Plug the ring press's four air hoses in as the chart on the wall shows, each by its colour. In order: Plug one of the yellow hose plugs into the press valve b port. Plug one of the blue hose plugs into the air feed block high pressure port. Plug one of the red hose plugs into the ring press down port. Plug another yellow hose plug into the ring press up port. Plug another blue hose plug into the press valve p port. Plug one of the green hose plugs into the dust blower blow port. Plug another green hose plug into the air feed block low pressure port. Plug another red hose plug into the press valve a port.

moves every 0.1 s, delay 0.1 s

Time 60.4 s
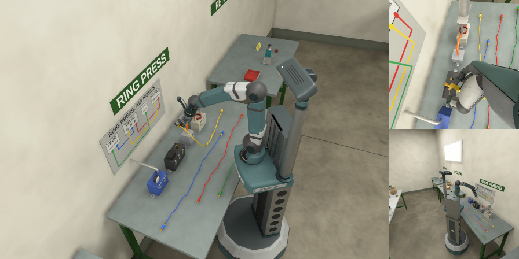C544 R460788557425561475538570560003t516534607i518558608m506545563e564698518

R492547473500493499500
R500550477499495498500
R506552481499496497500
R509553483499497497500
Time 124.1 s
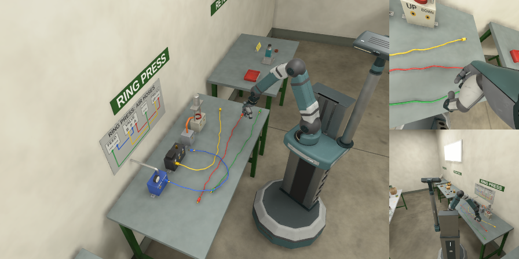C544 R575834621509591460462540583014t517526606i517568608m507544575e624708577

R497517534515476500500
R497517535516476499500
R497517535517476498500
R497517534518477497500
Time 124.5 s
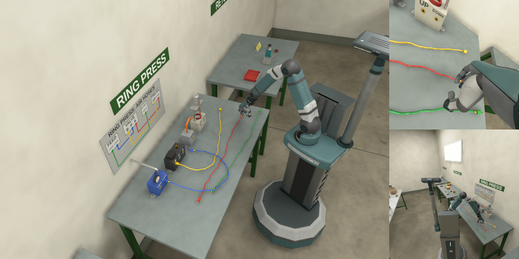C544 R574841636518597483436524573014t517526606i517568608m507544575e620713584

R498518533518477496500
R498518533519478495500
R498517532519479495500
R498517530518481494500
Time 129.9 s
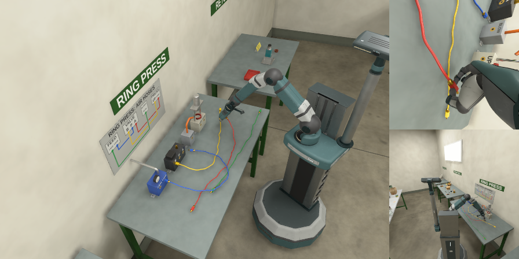C544 R537847642511574566420546461003t517534606i519559607m507545562e600727587

R461504475503475490500t504525483i505476482
R461506475503475490500
R461507475503475491500
R463508477503476492500
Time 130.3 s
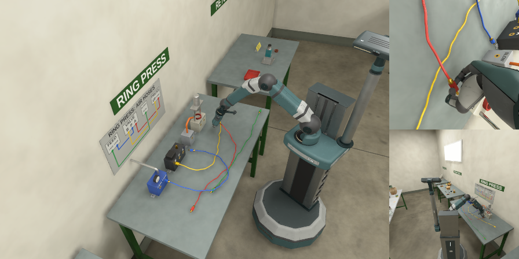C544 R521849632497570571446559439002t519534606i518558607m507545563e592732582

R469507481502480493500
R477505485502485495500
R487502491501492498500
Rt501523485i505478484
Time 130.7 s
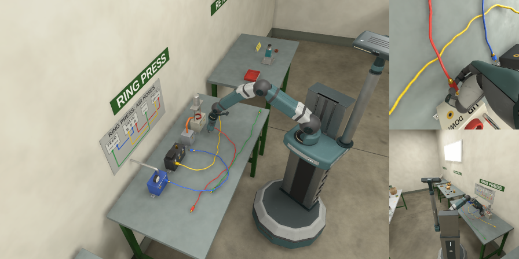C544 R509852625484569571469565430002t519534606i518558607m507545563e585739579

R499500499t501520488i505480487m500501499
R500500500500500500500t500516491i503484490m500501498
Rt500512493i503487492
R500500500t499510494i502488493
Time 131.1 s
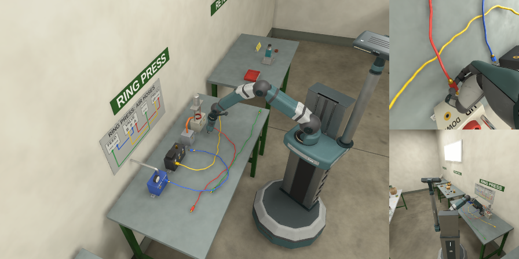C544 R508852624484569571470565430003t519534606i519559607m507546561e584740578

Rm500500501
hold
R501500502
R507499512500500499500
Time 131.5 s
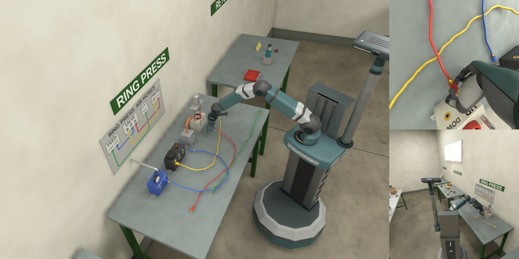C544 R508852624484569571469565430003t518534606i518559607m507546562e584740579

R512499523501500499500
R508499529501500499500
R500500527501500499500
R491502521
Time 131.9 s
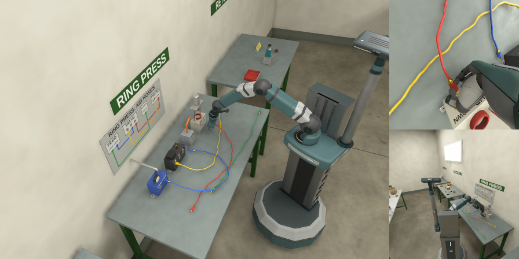C544 R511851633485568572470566431003t518534606i518559607m507546562e585741582

R487502513
R491501507
R497500502
hold
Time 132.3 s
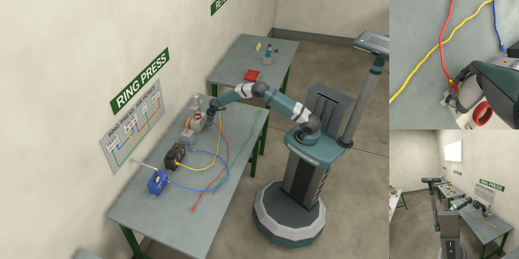C544 R507852638485568572471567432003t518534606i518559607m507546562e583746585

hold
hold
R498500501499500499500
R495501503499500498500
R494502504498500498500
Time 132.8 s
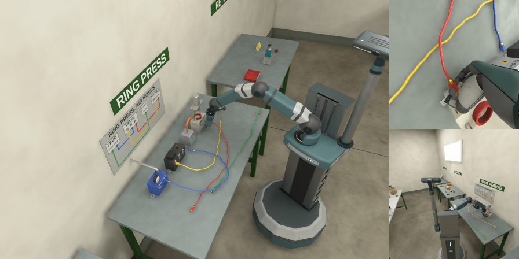C544 R507852638486568572471567431003t518534606i518559607m507546562e583747585

R495502504499500498500
R496500503499500499500
R496500502
R496500502
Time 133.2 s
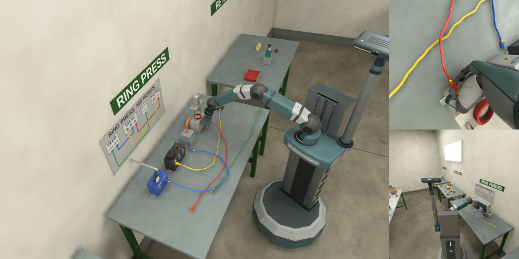C544 R504853640488569571473566430003t518534606i518559607m507546562e581751586

R497500501
R497499501499500499500
R497499501499501498500
Rt500512494i503487492m500499501
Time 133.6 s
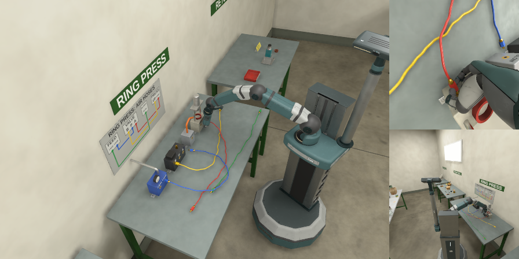C544 R503853640488570571473566430003t518534606i518559607m507546562e581753586

R498499501500500499500t500515492i503484490
Rt500518490i504482488
R499500501500500500500t501520488i505480486
R499500500t501523486i504478484
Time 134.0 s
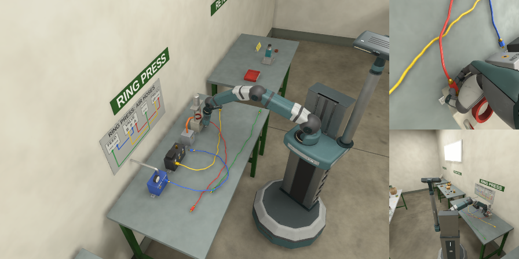C544 R503853640490571570474566429003t519534606i519558607m507545563e580754586

Rt502525484i506476482
hold
hold
R498499501499500498500i506477481
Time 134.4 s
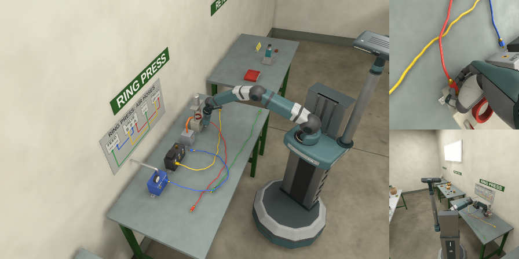C544 R503853640490571570473566430003t519534606i518558607m507545563e580754586

R496499502497500496500
R495498502
R495498503
R495498503500500500500
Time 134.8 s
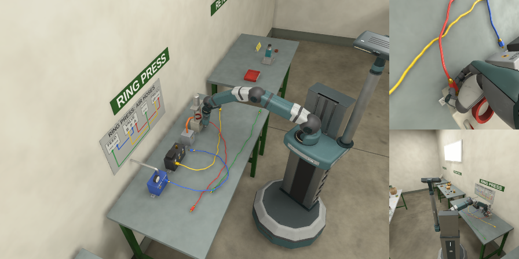C544 R502853640493573568476565428002t520534606i518558607m507545563e579757587

R496498503
hold
hold
hold
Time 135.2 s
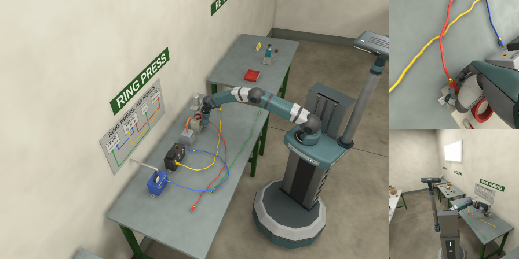C544 R502853641493573568476565428002t520534606i518558607m507545563e579759587

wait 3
R496498503
R495498504
Rt499524484
hold
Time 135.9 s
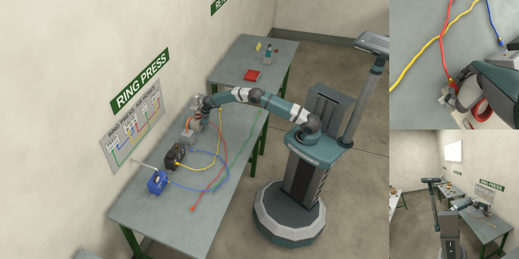C544 R502853641493573568476565428002t520534606i518558607m507545563e579759587

R495498503
hold
hold
hold
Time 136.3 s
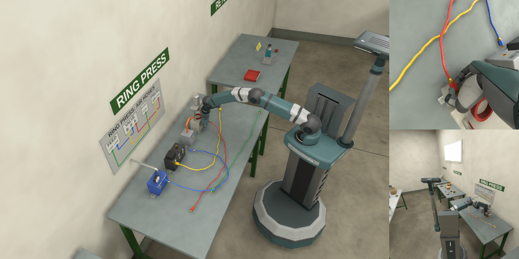C544 R501853641493573568477565428002t520534606i518558607m507545563e579759587

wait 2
R498499501t499517491i504483489
R500499500t500504498i501495498
Rt500498500i500501500
Rt500496501i499503500
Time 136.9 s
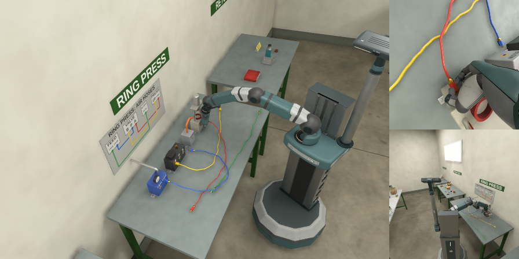C544 R501852641493573568476565428003t520533606i518559607m507545563e579758587

Rt499494500i499507500m500500501
R500500500t498493500i499508500m500499506
R504500497501501502500t498496500i499505500
R509500495502502505500t499499500m500499510
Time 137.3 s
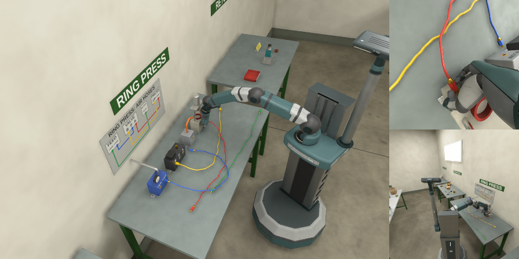C544 R501852641493573568476565428014t519526607i517567607m507544566e579758587

R512499493503503506500t499501500m500500508
R512499493503503506500m500500504
R508499496
hold
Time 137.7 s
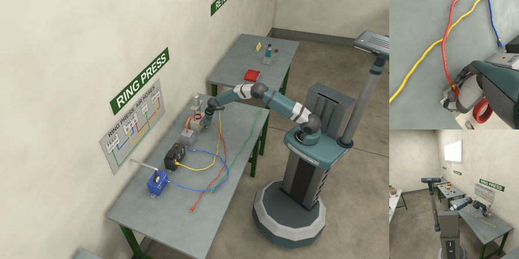C544 R506852638489569571468565431014t518526607i517567608m507543574e582749585

R500500500
Rt500505500i500495500
hold
Ri500495500
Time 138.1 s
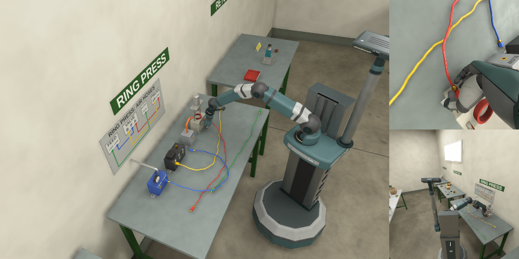C544 R506852638489569571468565432010t517529607i517565608m507543574e583748585

Ri500495500
Rt500501500i501495500
Rt500502500i501495500
Rt500503500i501495500
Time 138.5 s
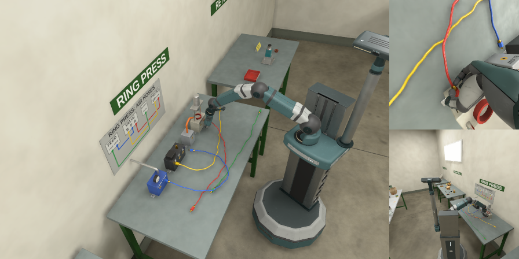C544 R506852638489569571468565431004t517532607i518559608m507543574e583748585

Rt500504500i499500500
Rt501503498i501496498
Rt502514492i503486491m500500498
Rt503522485i505478483m500500497
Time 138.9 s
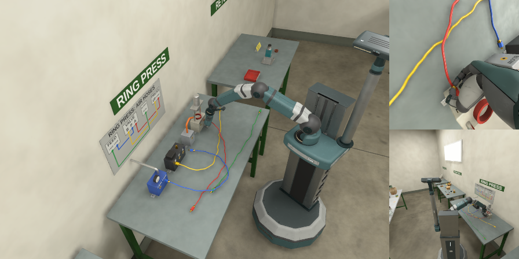C544 R506852638489569571468565432001t518535606i519557608m507543574e583748585

Rt503525483i505476481m500500497
Rt503526482i506475481m500500497
Ri506475480m500500497
Rm500500497
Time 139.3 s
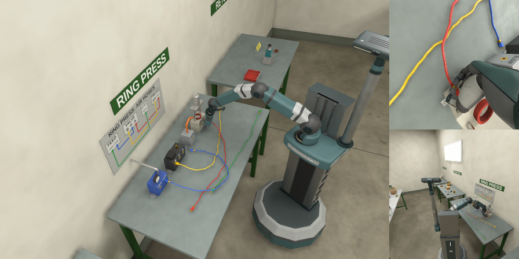C544 R506852638489569571468565431000t518535606i519556608m507543570e583748585

Rt503525481i506475479m500500497
hold
Rm500500497
hold
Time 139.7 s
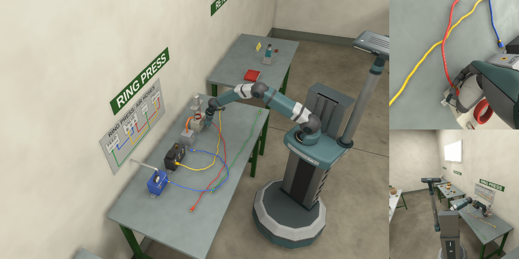C544 R506852638489569571468565431000t518536607i519556608m507543567e583748585

hold
Rm500501498
R499499500
R498499501
R497498502
R496498502
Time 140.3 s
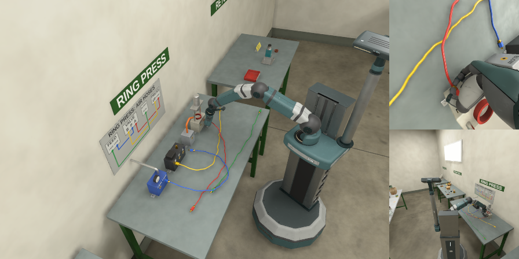C544 R506852638489570571468565431000t518536606i519556609m507544563e582748585

R496498502t504526480i507473478m500501499
hold
hold
hold
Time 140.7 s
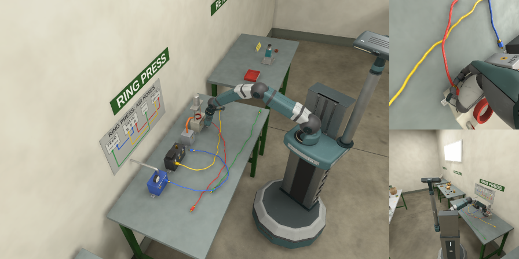C544 R506852639490570571468565431000t518537606i519556608m507545562e582749585

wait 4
R496498503
R495497504
R494497505
R493497505
R493497505
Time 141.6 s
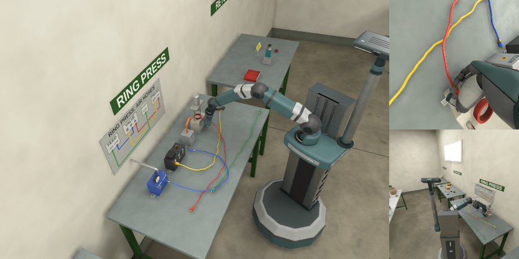C544 R506852639490570571469565431000t519537606i519557608m507545562e582749585

hold
hold
R493496506
R492496507
R491496507
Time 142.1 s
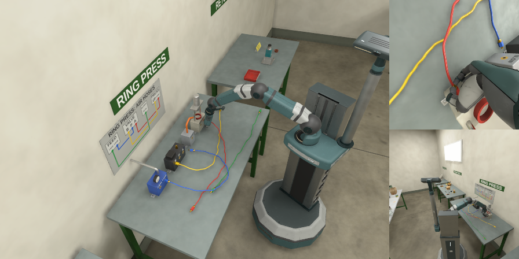C544 R506852639490570571469565431000t519537605i519557608m507545562e582749586

R491496506
R493496505
hold
hold
R495497503
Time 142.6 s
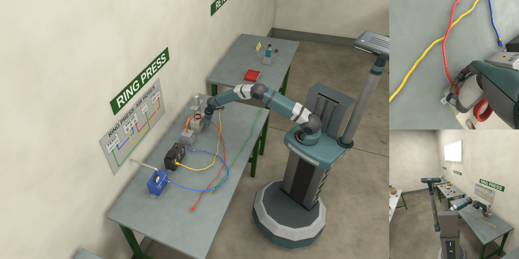C544 R505852640490570571469565431000t518537605i519557608m507545562e582750586

R497498502
R499499500
R500500498
R501501498
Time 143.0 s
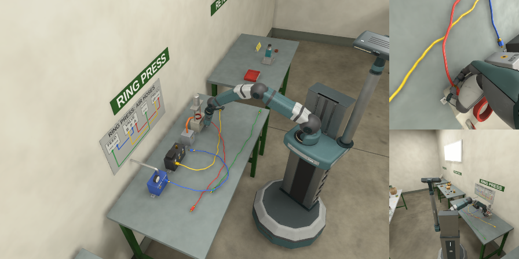C544 R505852640489569571468565431000t518537605i519557608m507545562e582750586

hold
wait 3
R500500498t504523484i506476481m500499501
R499500499t502512493i503488491m500499505
Rt500497501i500505498m500498508
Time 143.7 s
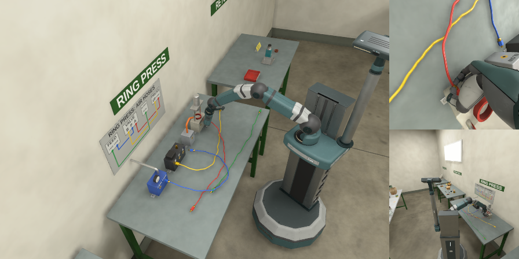C544 R505852639489569571468565431000t518537606i518556609m507545562e582749586

R500499498t500491501i499511499m500500506
R501494492500499500500t499489501i498512500m500500503
R503488486t499490501i499508501m499500505
R508481485500501502500t500497500i500502500
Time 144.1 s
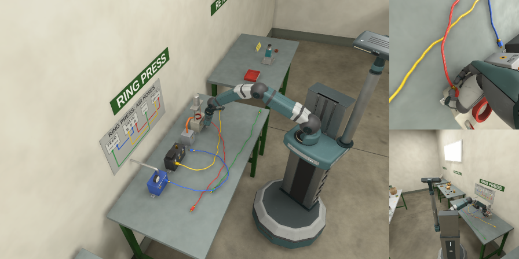C544 R505851638489569571468565431011t518529606i517566607m507544570e582748585

R514480491500506504500
R521483505499514507500i500499500m500500501
R527488519498521509500
R529492528498524511500
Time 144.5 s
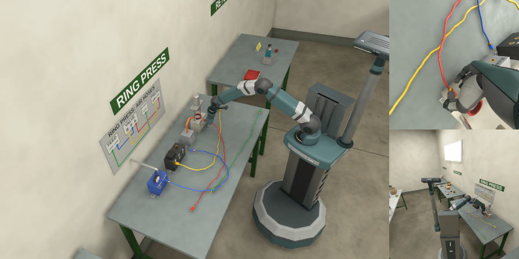C544 R511844635491569572459563434015t518526607i517568608m506543574e587738582

R529494531498525512500
R526497532498525512500
R524500534498525513500
R521504536498525513500
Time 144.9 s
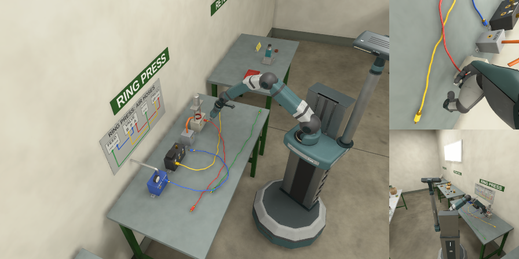C544 R522841648505571570429552453015t518526606i517568608m506543574e594733587

R518507538498524514500
R515511541498524515500
R512515543498524515500
R509518544498522515500
